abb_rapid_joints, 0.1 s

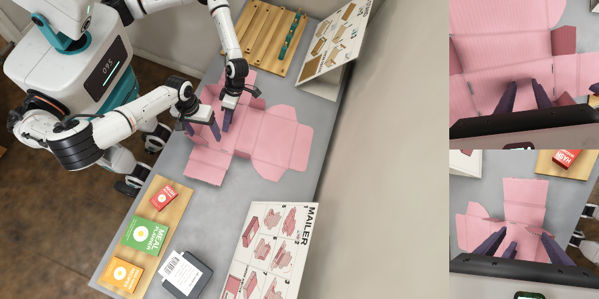R joints 125 12 -118 102 -74 63 -10, 463 -19 109, 27 1 -96, -96 -3 -27, 97. L joints 104 32 -116 88 -64 57 -131, 513 94 22, 3 -32 -95, 4 -94 33, 42. Torso joints 352. Base. Camera 629 -389 959, -9 37 -92, 94 34 5
T_ROB_R: MoveAbsJ [125.1,11.8,-118.3,102.1,-74.4,62.7,-10.1], vmax, fine, tool0;
T_ROB_R: g_MoveTo 96.6;
T_ROB_L: MoveAbsJ [103.8,32.1,-116.1,88.3,-64.4,56.9,-131.5], vmax, fine, tool0;
T_ROB_L: g_MoveTo 42.2;
Set_torso [351.9];
Set_base [0.0,0.0,0.0];

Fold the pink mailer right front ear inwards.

T_ROB_R: MoveAbsJ [123.0,10.6,-119.4,98.7,-76.2,61.8,-11.3], vmax, fine, tool0;
T_ROB_R: g_MoveTo 96.5;
T_ROB_L: MoveAbsJ [101.7,32.1,-116.2,87.4,-64.2,55.7,-133.1], vmax, fine, tool0;
T_ROB_L: g_MoveTo 43.6;
Set_torso [350.3];
Set_base [-0.1,0.0,0.0];
